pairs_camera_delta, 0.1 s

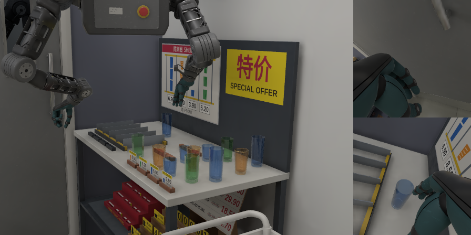R 7 -66 1928, -18 98 2, -24 -6 97, 96, tips 15 -12 123, 21 106 124, 4 106 125, -13 107 122. L -546 35 1895, -9 97 24, 96 15 -23, 15, tips 15 -32 124, 24 -62 125, 7 -62 125, -10 -41 66. Base. Camera 519, 1 -98 -20

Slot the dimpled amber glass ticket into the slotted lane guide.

R: position x=+0 y=+0 z=+0 | L: position x=+26 y=-2 z=-24 rotation rx=-0.1 ry=+8.9 rz=+3.9 grip=+1 thumb thumb_x=+0 thumb_y=+0 thumb_z=+0 index index_x=+0 index_y=+0 index_z=+0 ring ring_x=+0 ring_y=+0 ring_z=+0 | base forward=+0 left=+0 turn_left=+0.0
